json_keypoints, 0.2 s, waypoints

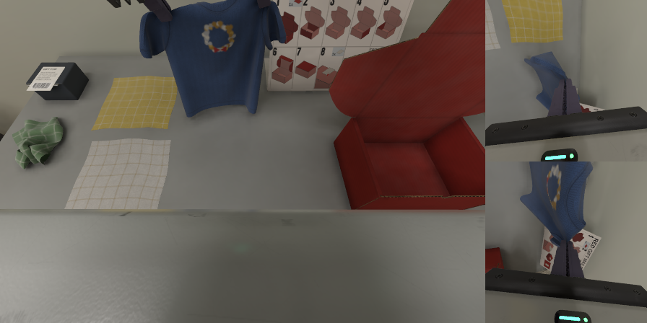R 610 -41 325, 57 -27 -78, 82 12 56, 2. L 580 158 313, 57 -8 -82, 82 11 56, 3. Base. Head 0 62. Camera 134 0 515, 47 0 -88, 0 -100 0
{"right": {"points": [541.8, -9.1, 418.2, 600.8, -42.4, 318.6, 619.1, -39.8, 331.1]}, "left": {"points": [512.3, 167.8, 411.6, 589.8, 159.6, 319.6, 570.6, 156.9, 306.7]}, "base": [0.0, 0.0, 0.000], "head": [0.002, 1.082]}

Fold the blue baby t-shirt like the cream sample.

{"right": {"points": [541.9, -9.1, 419.0, 602.0, -42.4, 320.1, 618.4, -40.0, 331.3]}, "left": {"points": [513.1, 166.9, 412.5, 589.7, 159.0, 319.9, 573.2, 156.7, 308.7]}, "base": [-0.1, 0.0, 0.000], "head": [0.001, 1.081]}
